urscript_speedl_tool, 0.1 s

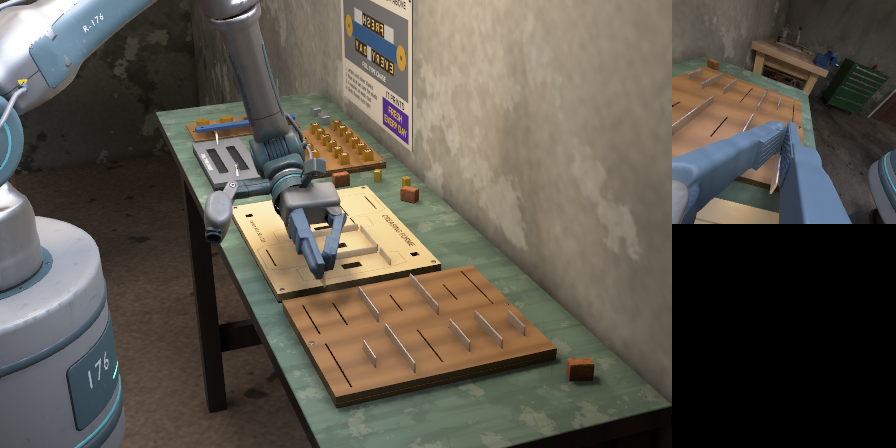R -40 590 1140, 28 35 -90, -95 -5 -32, 1. Base. Camera 651, -1 42 91, 100 3 0

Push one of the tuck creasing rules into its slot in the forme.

speedl(in_tool([-0.088, 0.062, -0.232, 0.04, -0.05, 0.04]), a=5)
rq_move(255)
set_base([0.000, 0.000, 0.00])
